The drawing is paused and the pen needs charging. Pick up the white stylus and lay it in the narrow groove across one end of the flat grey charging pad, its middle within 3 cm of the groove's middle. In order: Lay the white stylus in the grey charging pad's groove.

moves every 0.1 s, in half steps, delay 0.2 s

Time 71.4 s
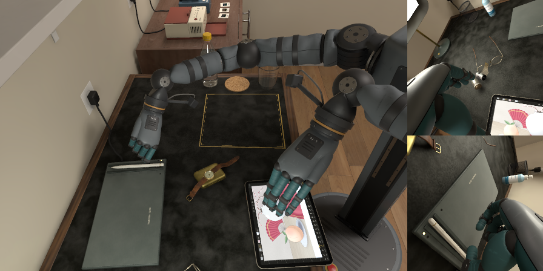C546 R447655391450587504504507400015t518525607i517569607m506543573r490541563l478540558e527609437 L536624335500600500577500564096t515512623i521394624m504394625r487393622l472396602e601579301

R525476503
R515488501r500500502l501499501
Rr500499501
hold
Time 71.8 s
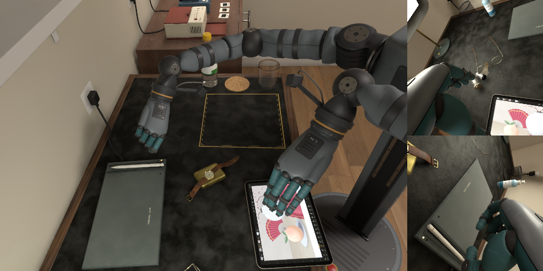C546 R453648392450587504504507400016t517525607i517569607m506543574r490541565l478540559e530605446 L536624335500600500577500564096t515512623i521394624m504394625r487393622l472396602e601579301

hold
hold
hold
R502498501
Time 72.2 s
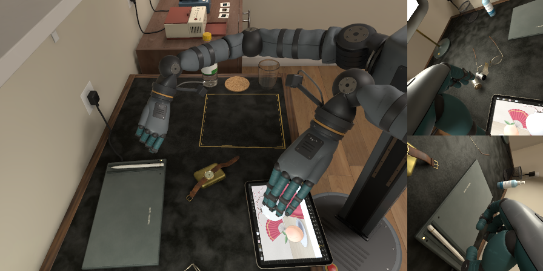C546 R453648392451587504504507400016t517525607i517569607m506543574r490540566l479539560e530605447 L536624335500600500577500564096t515512623i521394624m504394625r487393622l472396602e601579301

hold
R503498499
hold
hold
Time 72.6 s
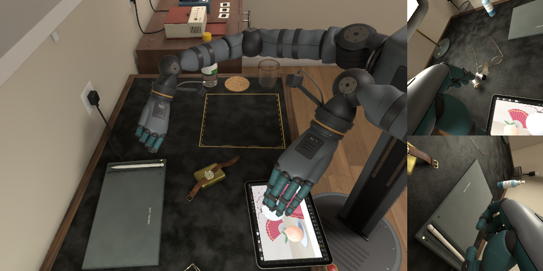C546 R453648392451587504504507400016t517525607i517569607m506543574r490540566l479539560e530605446 L536624335500600500577500564096t515512623i521394624m504394625r487393622l472396602e601579301

hold
hold
hold
hold
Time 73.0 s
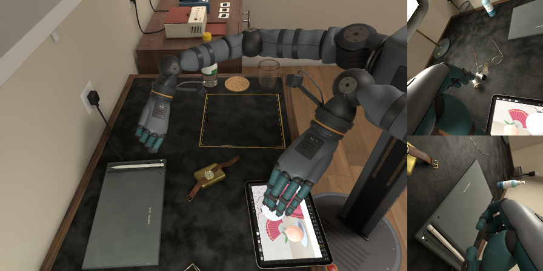C546 R453648392451587504504507400016t517525607i517569607m506543574r490540566l479539560e530605446 L536624335500600500577500564096t515512623i521394624m504394625r487393622l472396602e601579301

hold
hold
hold
hold
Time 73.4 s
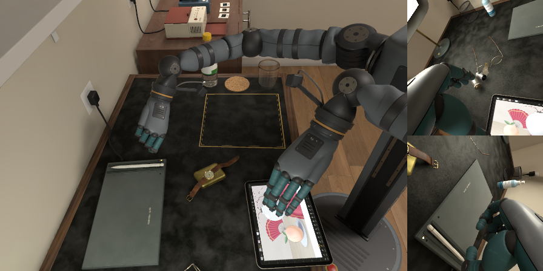C546 R453648392451587504504507400016t517525607i517569607m506543574r490540566l479539560e530605446 L536624335500600500577500564096t515512623i521394624m504394625r487393622l472396602e601579301

hold
hold
hold
hold
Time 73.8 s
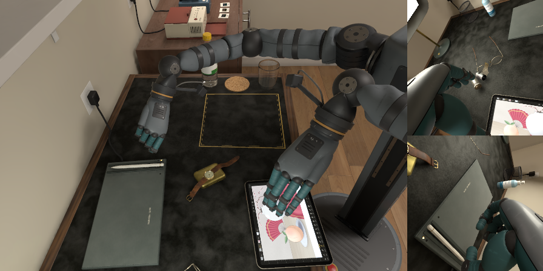C546 R453648392451587504504507400016t517525607i517569607m506543574r490540566l479539560e530605446 L536624335500600500577500564096t515512623i521394624m504394625r487393622l472396602e601579301

hold
hold
hold
hold
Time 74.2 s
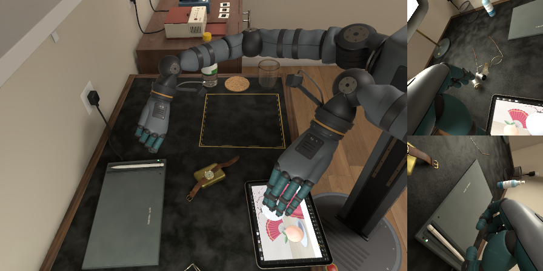C546 R453648392451587504504507400016t517525607i517569607m506543574r490540566l479539560e530605446 L536624335500600500577500564096t515512623i521394624m504394625r487393622l472396602e601579301

done
